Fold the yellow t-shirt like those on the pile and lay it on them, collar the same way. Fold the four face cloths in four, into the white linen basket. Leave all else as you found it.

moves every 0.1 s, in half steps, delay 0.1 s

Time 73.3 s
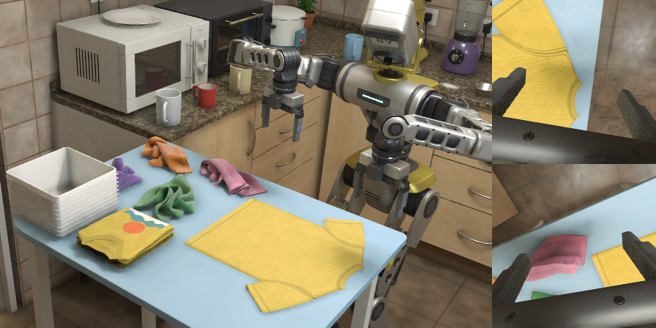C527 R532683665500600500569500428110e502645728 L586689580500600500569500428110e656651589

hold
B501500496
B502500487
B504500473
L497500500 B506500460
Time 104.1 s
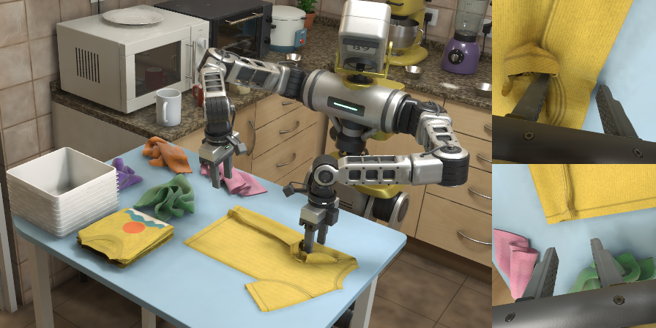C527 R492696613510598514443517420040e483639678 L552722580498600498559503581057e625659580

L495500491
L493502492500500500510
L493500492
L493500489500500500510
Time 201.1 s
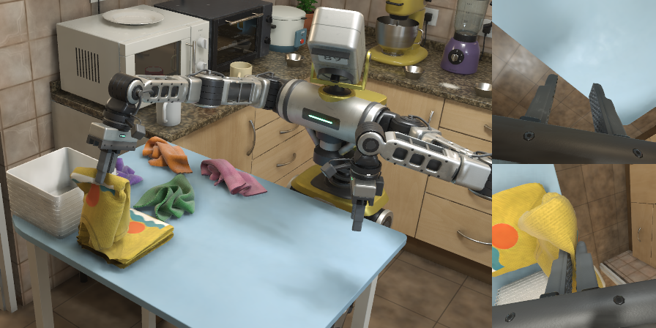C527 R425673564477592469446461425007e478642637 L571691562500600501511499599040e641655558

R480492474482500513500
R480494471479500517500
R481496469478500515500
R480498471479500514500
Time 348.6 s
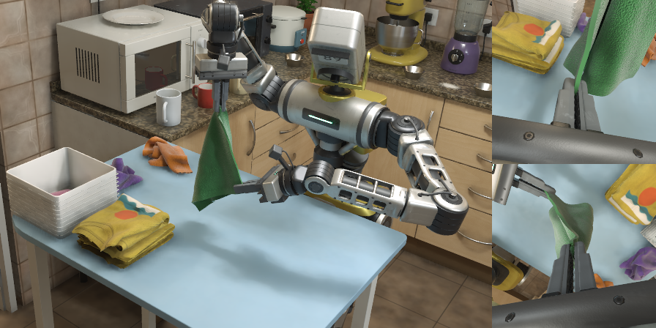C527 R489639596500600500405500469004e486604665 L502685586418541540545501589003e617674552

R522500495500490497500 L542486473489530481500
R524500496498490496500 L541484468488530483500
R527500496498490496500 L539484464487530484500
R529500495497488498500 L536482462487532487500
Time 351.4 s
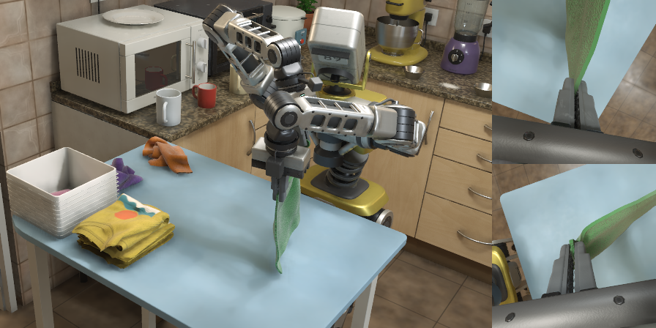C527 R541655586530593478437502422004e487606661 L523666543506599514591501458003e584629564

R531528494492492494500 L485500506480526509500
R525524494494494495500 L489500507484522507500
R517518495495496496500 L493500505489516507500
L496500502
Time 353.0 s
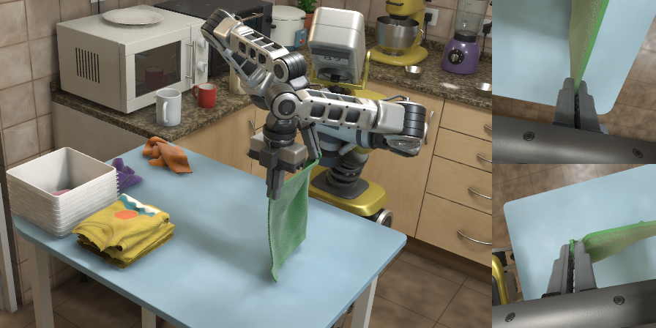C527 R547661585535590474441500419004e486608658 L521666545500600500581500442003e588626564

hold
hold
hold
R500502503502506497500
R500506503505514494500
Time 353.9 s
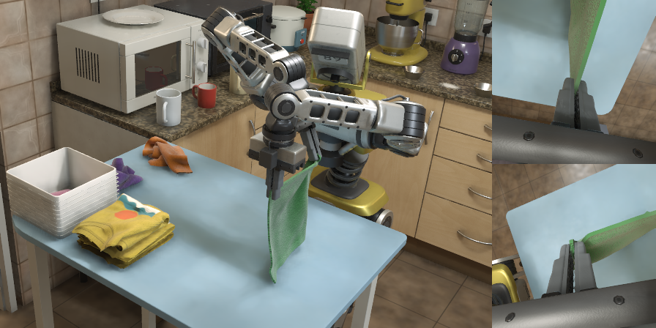C527 R547663586536590474430507429005e487607659 L520666545500600500581500442003e588626564

R498518509513530490500 L493508505
R497520510513530490500e511488512 L491508505
R495522509515532491500e511488512 L489510504
R494522511513530493500 L488510506
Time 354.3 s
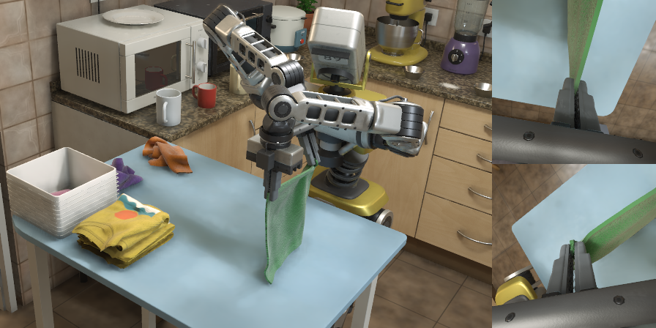C527 R547666587536590474417518447005e488605661 L519668546501600500581499441003e587627564

R490524512509520495500 L485512509502500504500
R482524516 L479516514503500505500
R470528525503498502500 L468524521504500508500
R461530533502494504500 L455530528505500509500
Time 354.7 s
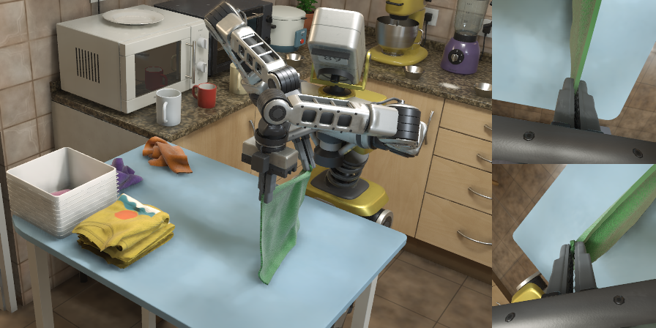C527 R544671589535590474411524461005e487604663 L516671548499600501581502441003e586628564

R454532538502492504500 L451534532505500509500e476510504
R452534538501490506500 L451534532505500509500
R456534536501488508500 L453534529505500509500
R459532532504484511500 L458534527505500509500
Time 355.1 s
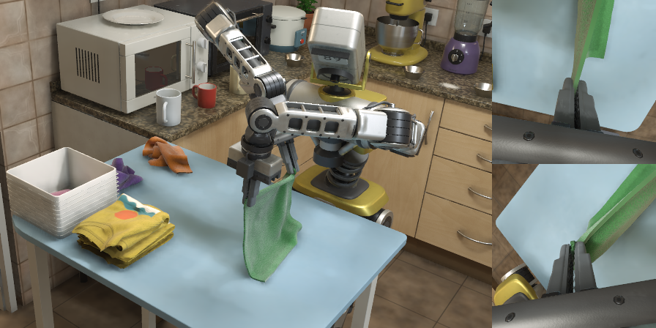C527 R535677596533591475412520457005e481606668 L507678555494600505581508442003e581631565

R461532530504482514500 L459534526505500509500
R461532530504482514500 L459532526504500511500
R461532530504480514500 L458534527505500509500
R462530528504480514500e491504511 L458532527505500509500
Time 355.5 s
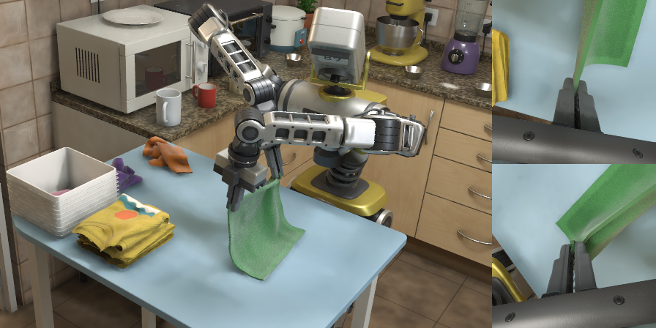C527 R526684602528594480416514448005e476608671 L498685561488599509580515442003e576635565

R461530530503480515500e493502512 L458532527507500511500
R461528530503480515500e490504512 L460532527507500511500
R459528529506482515500 L459532529505500509500
R459528529507484513500 L458532527504500508500
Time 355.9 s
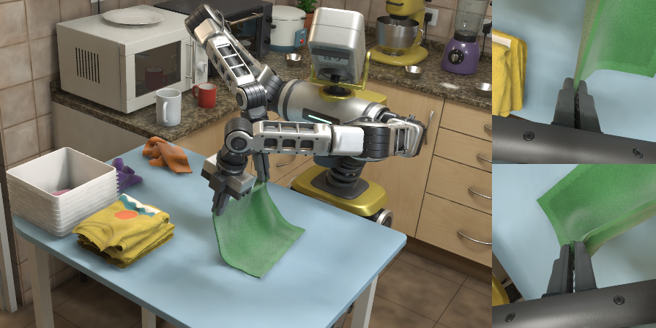C527 R518690607520597485423507437005e474609674 L490692567482597514579523443003e572640566

R458526530509484515500 L458530527504498508500
R458524530509484515500 L459528529505498507500
R458522530509482515500 L458528530504500508500
R459522529509484515500 L459528529504500508500
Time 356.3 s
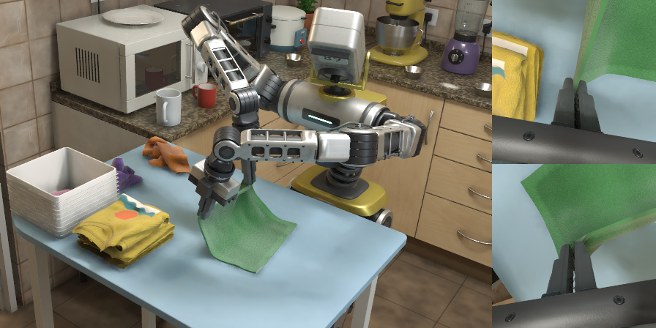C527 R509695613512599492429503430004e472611675 L481698574477596517578529444003e566645568

R467518522506488512500e487512507 L467520522503500505500
R478512515504492508500e483514505 L476514517503500505500
R488504508502494504500e490508502
Re497502500 L496502502
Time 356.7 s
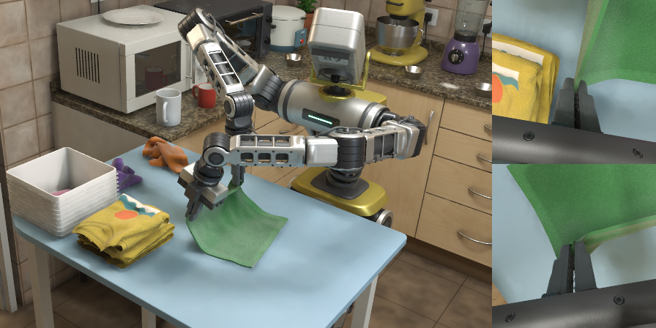C527 R502699618504600497435500424004e469613677 L474703579473594520576533445003e561649571

hold
L500500500
hold
hold
R510498498500498500500 L509496495502498501500
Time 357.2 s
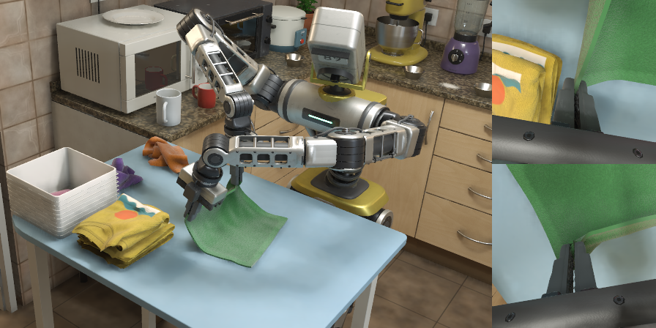C527 R502699618503600498436500423004e469613677 L473703579473594520576534445003e561649571

R519498492502496501500 L520492488
R528496487502492501500 L532490482502496504500
R532496485502490501500 L541492481502494507500e554482464
R535498485500490500500 L545496479505492507500
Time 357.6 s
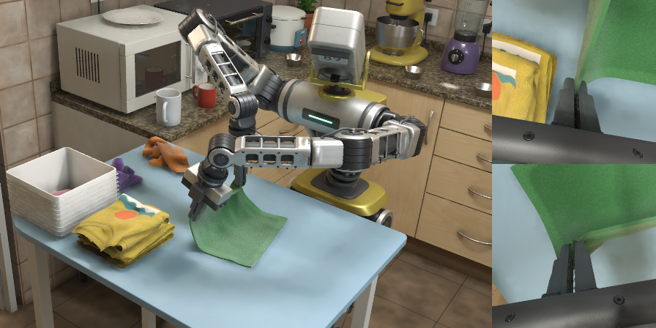C527 R505699617503600498438500421004e471612674 L477702577471594520577535446003e565648568

R535502485500492500500 L543498478503492505500
R534508483500492500500 L542506480503494505500
R534514483502490501500 L542512480503494505500
R535520485502490501500 L542518480503494505500
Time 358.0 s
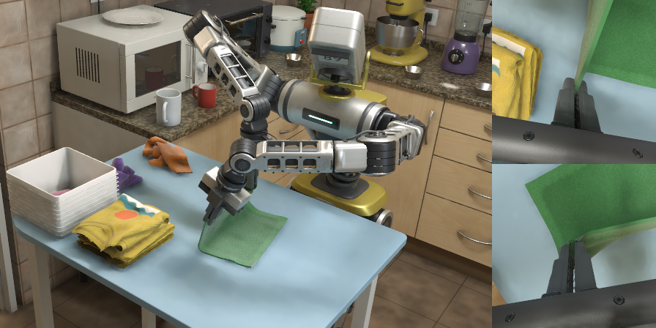C527 R512699614502600499443500418004e474612667 L486702573466592520578540451003e577646561

R534526486500490503500 L539522480503494505500
R532528485499492502500 L539524480503494505500
R532528485500492500500 L539524480503492505500
R530530485500492500500e526508462 L538526482503494505500
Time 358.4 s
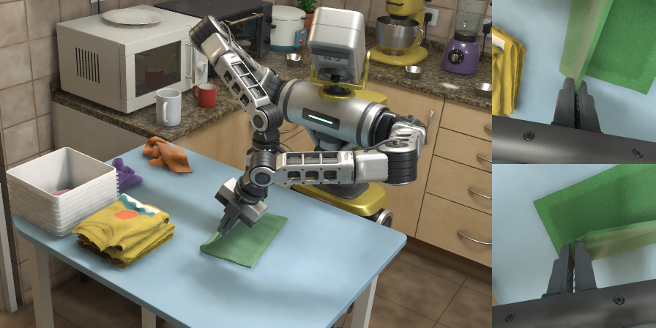C527 R520704610501600499449500414004e479613658 L495706569462590521578544455003e588648556

R531534487500492500500 L537526483503494502500
R528534487502492501500 L534528483503494502500
R524536489502492501500 L531532484502494504500
R523540490500492500500 L528534484503496505500
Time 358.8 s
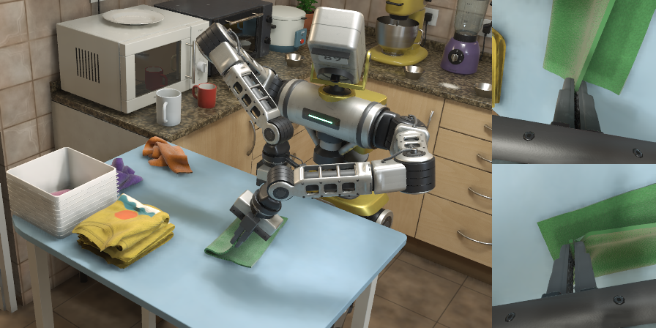C527 R526711607500600500453500412004e484616650 L503712565458588521579547460003e597651553

R520540491500494500500 L526532487502496504500
R515534494500496500500 L520528491500496503500e518510497
R511524496500496500500 L512520494e511502499
R504512498 L505510497502498501500
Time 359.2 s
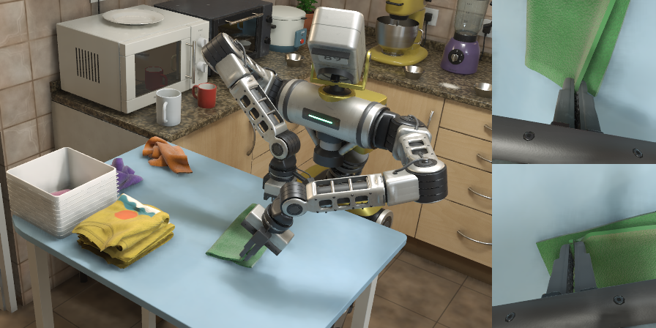C527 R530719605500600500457500410004e488620643 L508719562455587521579549463003e603655552

hold
hold
hold
R507492511500500500523 L508488496500500500513
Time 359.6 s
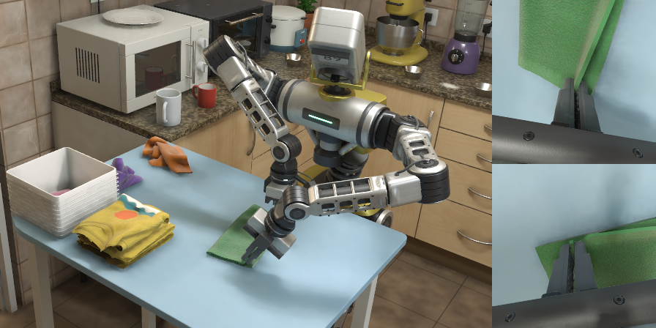C527 R531720605500600500458500409004e489620642 L509720562455587521579550464003e604655552

R509480520500500500537 L517476491500500500518
R508468519 L526458487504496498500
R502462510 L531448487509492495500
R496466499 L534446483515486491500
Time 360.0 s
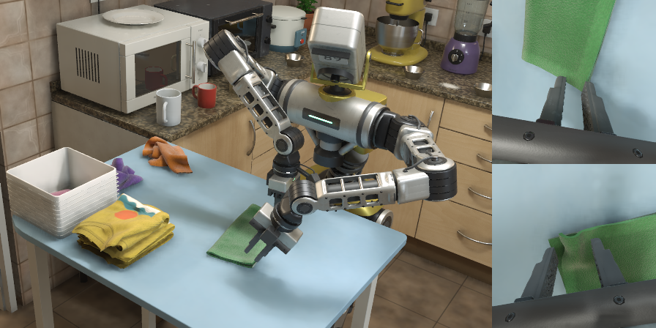C527 R532716608500600500458499409041e489617645 L513713560455587522580550466021e608653552

R493470489501500498505 L534448483517480488500
R487476482 L532450482521478486500
R485480478 L532452482521478486505
R482484475 L534456483521478486500
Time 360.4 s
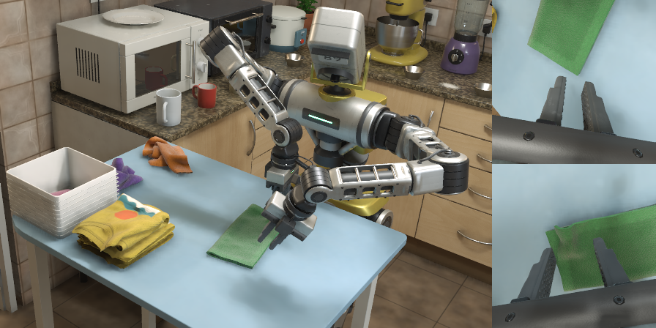C527 R530710605500600500458500409046e486616648 L520702556459587528587546485021e613650552

R480488474502500501505 L535458485521478486500e521480506
R475490470e496506499 L541458484521478486500
R469490465503500500500e493510497 L547460483521478486500
R462492462e487516494 L551462484521478486500
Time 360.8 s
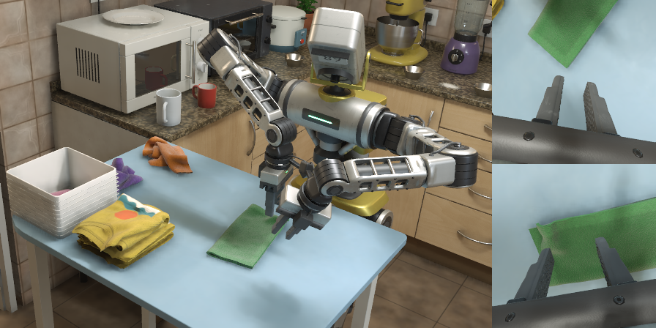C527 R526707599500600501458501409051e485618648 L529693553463586534592538506026e618646553

R458494456504500498500e486522492 L552464486520478488500
R456494452 L551466487521478486500
R458496451504500498507 L550468489521478486500
R458498451 L545474492521478486500
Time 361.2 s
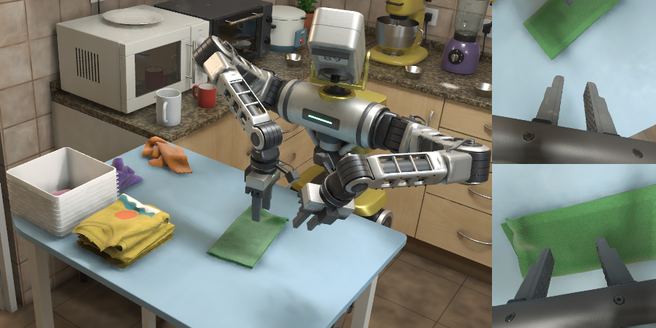C527 R517705590501600504458504409051e482622646 L540685550464584542593526527026e625645555

R459502449504500498500 L538478494520478488500
R462508449 L532482495519480489500
R463516447504500498500 L529484495519482489500
R461524446 L525486497517482488500
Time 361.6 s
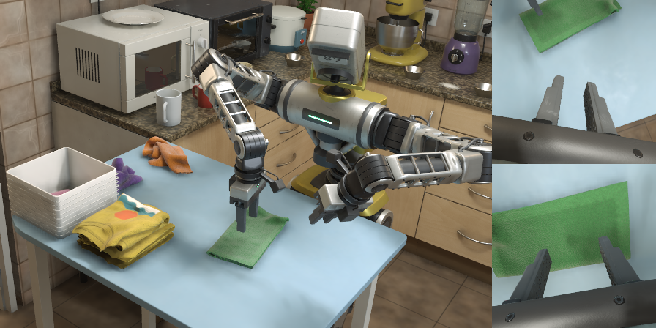C527 R509706581503600506458507410058e482629641 L547681549464581547589515542026e630645556

R463530447504500498500 L521488499517482488500
R470528458 L516492500515486491500
R480520471 L511498499509490495500
R490510484 L504500501505494497500
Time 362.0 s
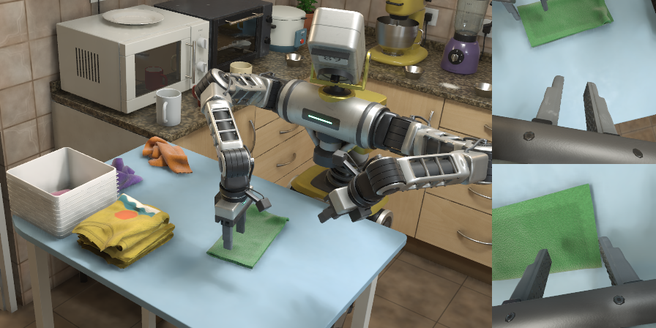C527 R502712570505599510458511410058e485640634 L551679548464577552584502554026e632645557

R497502495500500500500
hold
L500500500
hold
R500506500
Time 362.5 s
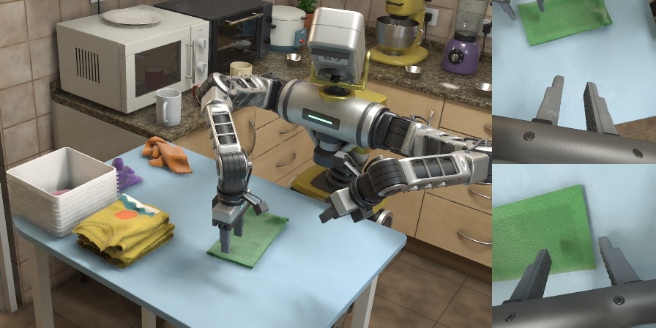C527 R500713568505599510458511410058e486642632 L552679548464577553583500556026e633645557

R500512500
R500520503
R502524504
R502526504e501502498
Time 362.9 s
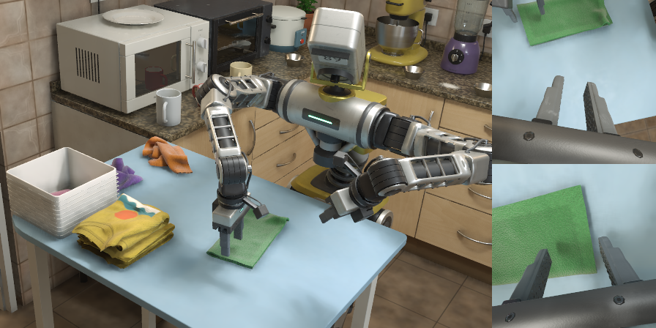C527 R500716568505599510458511410058e486643632 L552679548464577553583500556026e633645557

R500524503499500502500e501502498
R502518501
R502514501
hold
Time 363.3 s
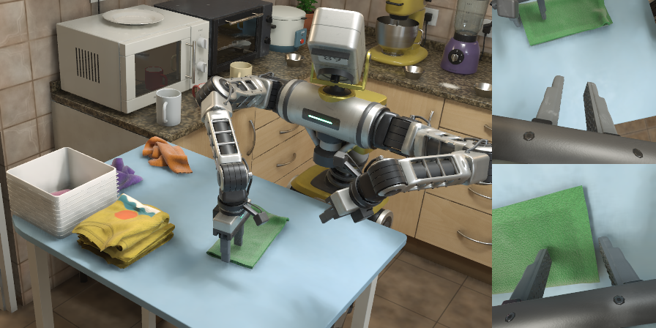C527 R501720569504600509458510410058e486644632 L552679548464577553583500556026e633645557

hold
hold
R500502500
R500506500
R499510502
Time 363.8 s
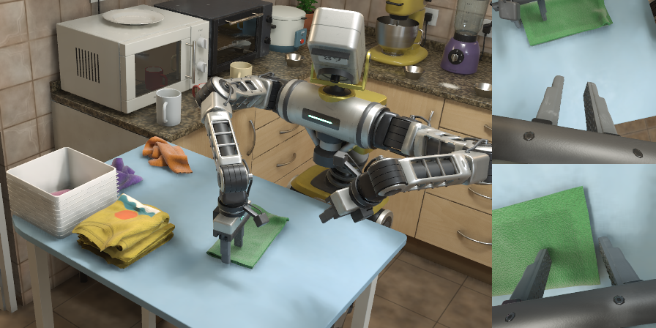C527 R501721569504600509458510410058e485645632 L552679548464577553583500556026e633645557

R499510502
R500508500
R500508500
R500510500
